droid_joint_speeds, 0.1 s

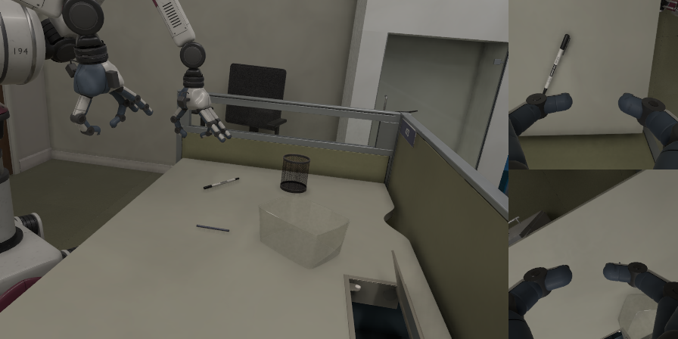R joints 132 -1 57 80 139 59 143, 541 93 228, -3 20 -98, -10 97 20, 28, tips 0 -29 129, 23 102 129, 0 17 130, -23 102 129. L joints 153 9 -26 114 18 -27 -24, 470 426 144, 4 2 -100, -95 -31 -5, 43, tips 0 34 134, 23 -101 131, 0 -27 130, -23 -101 131. Torso joints 172. Camera 1277 -394 446, -55 77 -32, 80 60 8

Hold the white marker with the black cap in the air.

[-0.04, 0.02, 0.01, 0.06, -0.03, -0.13, -0.02, 0.83, 0.000, 0.028, -0.001, 0.000, 0.000, 0.000, 0.000, 0.000, 0.000, 0.000, 0.000, 0.000, -0.16, 0.23, 0.18, -0.32, -0.38, 0.00, -0.53, 0.65, 0.000, -0.011, -0.004, 0.000, 0.000, 0.000, 0.000, 0.000, 0.000, 0.000, 0.000, 0.000, 0.000]
